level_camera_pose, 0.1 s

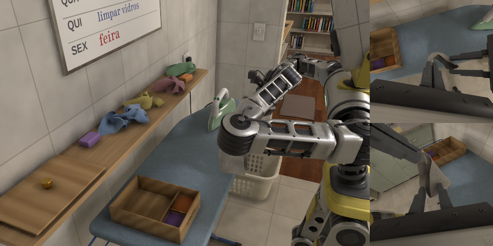R 213 555 957, -55 54 -64, -76 0 65, 27. L 187 504 900, -52 80 31, 72 21 66, 2. Base. Camera 1653, -1 50 87, 100 2 0
R553639489445554436424500565027 L547626475448580531572521566002 B500500500

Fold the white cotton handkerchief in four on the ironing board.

R553639489445554436424500565025 L547626475448580531572521566003
